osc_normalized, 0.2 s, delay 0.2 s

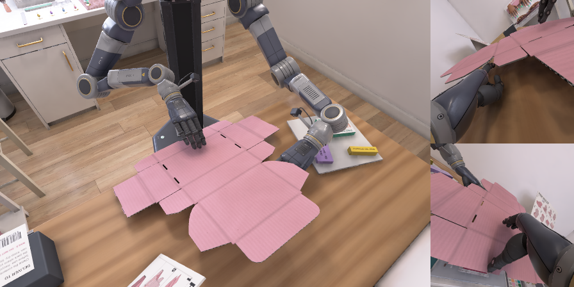R 459 -64 17, 48 18 -86, 85 16 50, 96, tips 15 -12 123, 21 106 124, 4 106 126, -13 107 122, -28 104 102. L 650 153 -15, 16 -35 -92, -39 84 -38, 0, tips 30 -83 87, 26 -143 97, 6 -40 64, -10 -38 58, -21 -38 55. Base. Camera 988 -156 639, -61 18 -77, 26 96 2

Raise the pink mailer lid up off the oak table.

[0.011, 0.006, -0.004, -0.057, 0.164, -0.001, -1.00, 0.000, 0.000, 0.000, 0.000, 0.000, 0.000, 0.000, 0.000, 0.000, 0.000, 0.000, 0.000, 0.000, 0.000, 0.000, 0.004, -0.018, -0.009, -0.016, -0.013, -0.017, 1.00, 0.000, 0.000, 0.000, 0.000, 0.000, 0.000, 0.000, 0.000, 0.000, 0.000, 0.000, 0.000, 0.000, 0.000, 0.000, 0.000, 0.000, 0.000]
